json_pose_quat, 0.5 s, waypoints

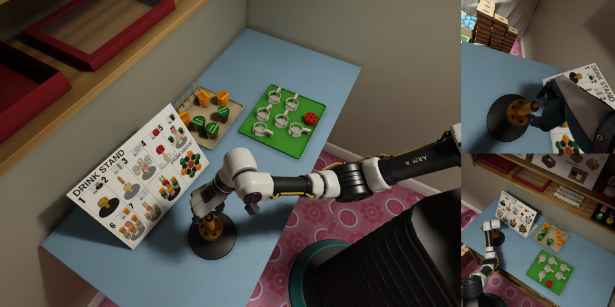R 601 -300 989, -1 1 -100, 98 20 0, 25, tips 14 19 124, 15 74 125, 7 44 71, -10 40 63, -21 39 57. Base. Camera 610 -32 1745, -14 -52 -84, -97 26 0
{"arm": {"position": [0.601, -0.300, 0.989], "rotation": [0.004, -0.633, -0.774, 0.000], "gripper": 0.025, "thumb": [0.014, 0.019, 0.124], "index": [0.015, 0.074, 0.125], "middle": [0.007, 0.044, 0.071], "ring": [-0.010, 0.040, 0.063], "little": [-0.021, 0.039, 0.057]}, "base": [0.000, 0.000, 0.000]}

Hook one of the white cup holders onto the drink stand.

{"arm": {"position": [0.602, -0.299, 1.030], "middle": [0.006, 0.044, 0.074], "ring": [-0.010, 0.040, 0.065], "little": [-0.021, 0.039, 0.059]}}
